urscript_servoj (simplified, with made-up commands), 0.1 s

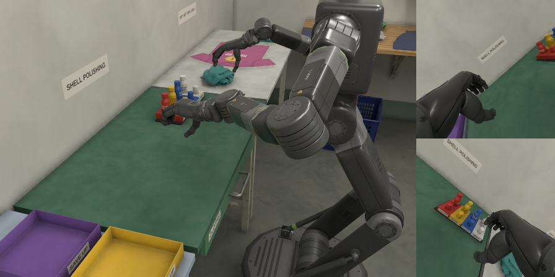R joints -1 45 1 124 33 -63 20, 439 -324 973, 26 3 -97, 96 8 26, 70, tips 15 4 124, 21 89 125, 4 89 126, -13 90 122, -27 92 108. L joints 22 76 -52 130 -8 -38 80, 424 255 982, 47 -12 -87, -84 22 -49, 51, tips 15 -14 124, 21 -80 126, 4 -79 126, -12 -80 121, -28 -82 109. Torso joints 381. Base. Camera 12 1246 1553, 27 -83 -50, -95 -30 -1
right: servoj([-0.0247, 0.7884, 0.0198, 2.1570, 0.5787, -1.0992, 0.3554])
right: rq_move(69)
right: set_thumb([0.015, 0.004, 0.124])
right: set_index([0.021, 0.089, 0.125])
right: set_middle([0.004, 0.089, 0.126])
right: set_ring([-0.013, 0.090, 0.122])
right: set_little([-0.027, 0.092, 0.108])
left: servoj([0.3816, 1.3294, -0.9148, 2.2761, -0.1365, -0.6574, 1.4006])
left: rq_move(120)
left: set_thumb([0.015, -0.014, 0.124])
left: set_index([0.021, -0.080, 0.126])
left: set_middle([0.004, -0.079, 0.126])
left: set_ring([-0.012, -0.080, 0.121])
left: set_little([-0.028, -0.082, 0.109])
set_torso([0.381])
set_base([0.000, 0.000, 0.0000])

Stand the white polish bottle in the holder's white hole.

right: servoj([-0.0221, 0.7894, 0.0180, 2.1544, 0.5816, -1.1012, 0.3547])
right: set_thumb([0.015, 0.005, 0.124])
right: set_ring([-0.013, 0.089, 0.122])
right: set_little([-0.027, 0.091, 0.108])
left: set_thumb([0.015, -0.013, 0.124])
left: set_middle([0.004, -0.080, 0.126])
left: set_ring([-0.012, -0.081, 0.121])
left: set_little([-0.027, -0.082, 0.109])
set_base([0.000, 0.000, -0.0001])
